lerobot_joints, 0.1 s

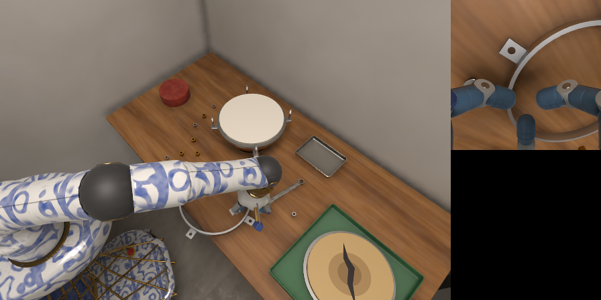R joints 27 65 30 67 -23 63 -132, 607 -79 840, -13 14 -98, -68 71 19, 22, tips 0 -19 132, 16 10 132, -16 10 133. Torso joints 567. Base. Camera 488 -382 1642, 13 54 -83, 94 -34 -7
{"j1.pos": 26.8, "j2.pos": 65.2, "j3.pos": 30.1, "j4.pos": 66.6, "j5.pos": -23.4, "j6.pos": 63.2, "j7.pos": -132.0, "grip.pos": 15, "thumb_x.pos": 0.0, "thumb_y.pos": -19.0, "thumb_z.pos": 132.4, "index_x.pos": 16.4, "index_y.pos": 9.7, "index_z.pos": 132.4, "middle_x.pos": -16.2, "middle_y.pos": 9.6, "middle_z.pos": 132.7, "t1.pos": 567.4, "forward.pos": 0.0, "left.pos": 0.0, "turn_left.pos": 0.0}

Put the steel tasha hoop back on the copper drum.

{"j1.pos": 26.6, "j2.pos": 67.1, "j3.pos": 29.6, "j4.pos": 67.1, "j5.pos": -24.1, "j6.pos": 60.5, "j7.pos": -132.2, "grip.pos": 16, "thumb_x.pos": 0.0, "thumb_y.pos": -19.1, "thumb_z.pos": 132.5, "index_x.pos": 17.0, "index_y.pos": 10.1, "index_z.pos": 132.1, "middle_x.pos": -17.0, "middle_y.pos": 9.8, "middle_z.pos": 132.4, "t1.pos": 567.4, "forward.pos": -0.1, "left.pos": 0.0, "turn_left.pos": 0.0}
